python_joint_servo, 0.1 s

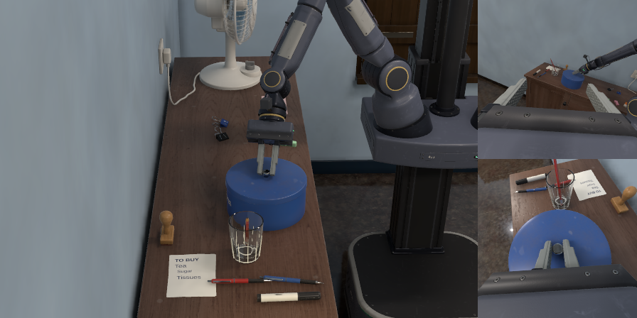R joints 71 14 20 108 55 19 82, 419 -550 913, 70 -12 -71, -18 -98 0, 20. L joints -12 0 -12 120 75 60 67, 403 55 1146, 32 -94 -13, -94 -34 9, 110. Torso joints 457. Camera 2080 -631 1925, -86 1 -51, 1 100 -1
right.servo_j([1.239, 0.242, 0.346, 1.876, 0.952, 0.340, 1.435])
right.gripper.move(0.020)
left.servo_j([-0.205, 0.004, -0.214, 2.098, 1.311, 1.051, 1.163])
left.gripper.move(0.110)
torso.move(0.457)

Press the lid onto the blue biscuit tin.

right.servo_j([1.264, 0.270, 0.372, 1.882, 1.003, 0.317, 1.366])
right.gripper.move(0.000)
